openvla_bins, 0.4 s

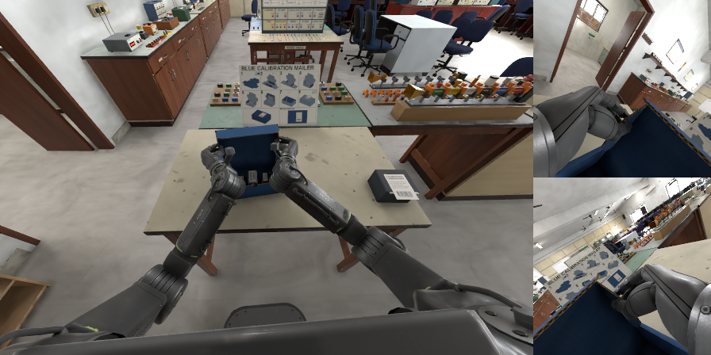R 45 -132 645, -49 -47 73, 86 -41 31, 0, tips 15 33 103, 21 46 106, 4 45 105, -10 42 101, -24 53 91. L -168 -104 621, 16 -56 81, 99 14 -10, 0, tips 14 -33 103, 19 -46 107, 2 -45 105, -11 -42 101, -23 -48 92. Base. Head -4 50. Camera 591, 0 -64 -77

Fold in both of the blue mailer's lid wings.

131 153 125 132 128 128 0 127 123 130 128 130 130 128 130 129 128 128 129 128 128 128 133 152 125 132 127 129 0 127 131 130 128 126 129 128 126 129 128 128 128 128 128 128 128 128 128 128 128
